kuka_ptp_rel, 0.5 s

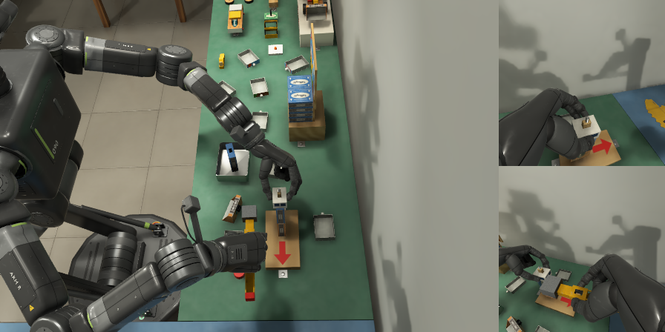R joints 52 50 -23 93 78 -74 34, 557 -273 265, 0 59 -81, 100 1 0, 8, tips 15 30 124, 15 61 125, 6 45 62, -10 43 56, -22 42 51. L joints 71 10 -68 72 48 -49 75, 619 -119 182, 0 -66 -75, -100 0 0, 29, tips 15 -23 124, 24 -67 125, 6 -67 125, -10 -43 56, -22 -42 51. Torso joints 288. Base. Camera 650 -723 1143, -9 58 -81, 100 3 -9

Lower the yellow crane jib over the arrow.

R: PTP_REL {A1 -0.01, A2 0.02, A3 0.01, A4 0.10, A5 -0.02, A6 -0.01, A7 0.08}
R: GRIP(0.0)
L: PTP_REL {A1 -0.03, A2 0.10, A3 0.04, A4 0.09, A5 0.02, A6 0.01, A7 -0.04}
L: GRIP(36.2)
L: SET_thumb({thumb_x -0.3, thumb_y 13.3, thumb_z 2.1})
L: SET_index({index_x 0.6, index_y -8.3, index_z 1.5})
L: SET_middle({middle_x 0.3, middle_y -8.9, middle_z 1.8})
